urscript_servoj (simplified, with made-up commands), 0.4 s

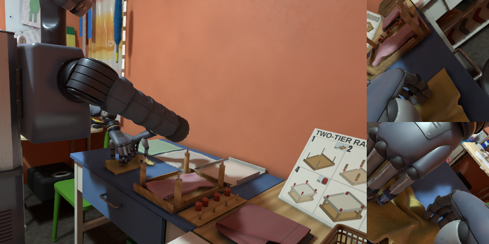R joints 63 5 -78 68 95 -67 -63, 468 122 32, -1 2 -100, -44 90 3, 46, tips 15 17 124, 21 77 125, 4 77 125, -13 78 122, -28 80 109. L joints 52 57 -81 124 78 -48 -30, 349 111 31, 0 -1 -100, -2 100 -1, 46, tips 15 -16 124, 21 -77 125, 4 -77 125, -13 -78 122, -28 -80 109. Torso joints 674. Base. Camera -247 -877 432, 70 69 -18, 71 -70 7
right: servoj([1.0948, 0.0815, -1.3690, 1.1867, 1.6629, -1.1747, -1.0945])
right: rq_move(133)
right: set_thumb([0.015, 0.017, 0.124])
right: set_index([0.021, 0.077, 0.125])
right: set_middle([0.004, 0.077, 0.125])
right: set_ring([-0.013, 0.078, 0.122])
right: set_little([-0.028, 0.080, 0.109])
left: servoj([0.9129, 1.0028, -1.4157, 2.1625, 1.3640, -0.8330, -0.5196])
left: rq_move(132)
left: set_thumb([0.015, -0.016, 0.124])
left: set_index([0.021, -0.077, 0.125])
left: set_middle([0.004, -0.077, 0.125])
left: set_ring([-0.013, -0.078, 0.122])
left: set_little([-0.028, -0.080, 0.109])
set_torso([0.674])
set_base([0.000, 0.000, 0.0000])

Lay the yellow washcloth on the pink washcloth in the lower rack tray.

right: servoj([1.0912, 0.0790, -1.3702, 1.1802, 1.6599, -1.1710, -1.0982])
right: rq_move(132)
right: set_middle([0.004, 0.078, 0.125])
right: set_ring([-0.013, 0.078, 0.121])
left: servoj([0.9074, 1.0015, -1.4179, 2.1570, 1.3603, -0.8280, -0.5250])
left: rq_move(131)
left: set_middle([0.004, -0.078, 0.125])
left: set_ring([-0.013, -0.079, 0.122])
left: set_little([-0.028, -0.081, 0.109])
